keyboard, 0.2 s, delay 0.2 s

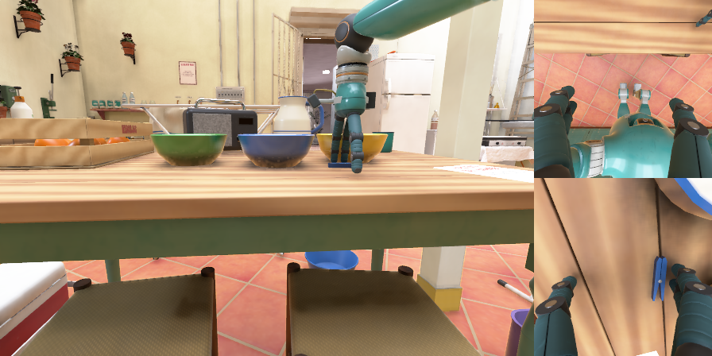R 162 60 517, 0 100 -1, 7 1 100, 126, tips 0 -75 145, 12 74 147, -12 74 146. L -135 -266 240, 0 100 0, 100 0 3, 126, tips 0 75 145, 12 -74 147, -12 -74 147. Camera 83, 0 18 98, 100 0 0

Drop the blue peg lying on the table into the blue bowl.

R> f4
